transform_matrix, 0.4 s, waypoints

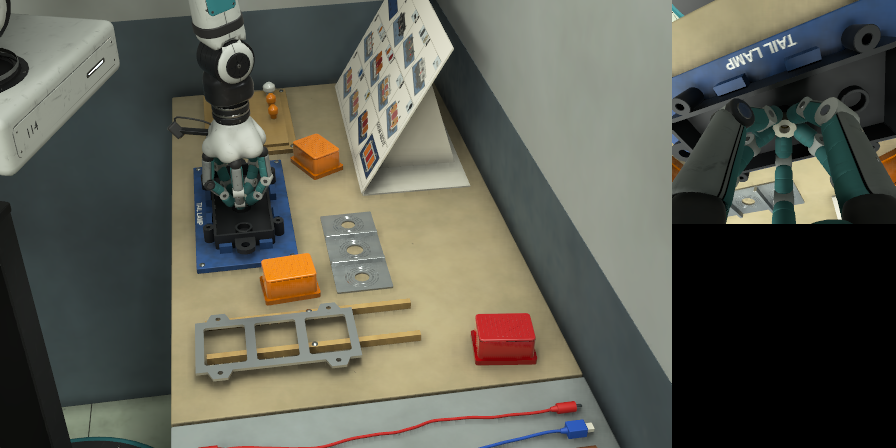R 306 281 38, 0 0 -100, 79 61 0, 18, tips 0 -16 146, 17 -5 146, 11 15 146, -10 14 146, -16 -5 146. Base. Camera 802 -985 901, -21 80 -57, 97 23 -3
matrix: -0.613 0.790 0.002 0.306 0.790 0.613 -0.001 0.281 -0.002 0.001 -1.000 0.038; gripper: 0.018; thumb: 0.000 -0.016 0.146; index: 0.017 -0.005 0.146; middle: 0.011 0.015 0.146; ring: -0.010 0.014 0.146; little: -0.016 -0.005 0.146
base: 0.000 0.000 0.000

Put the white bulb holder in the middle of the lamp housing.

matrix: -0.614 0.790 0.001 0.306 0.790 0.614 0.001 0.281 0.000 0.001 -1.000 0.038; gripper: 0.023; thumb: 0.000 -0.019 0.146; index: 0.020 -0.006 0.146; middle: 0.013 0.017 0.146; ring: -0.013 0.016 0.146; little: -0.019 -0.006 0.146
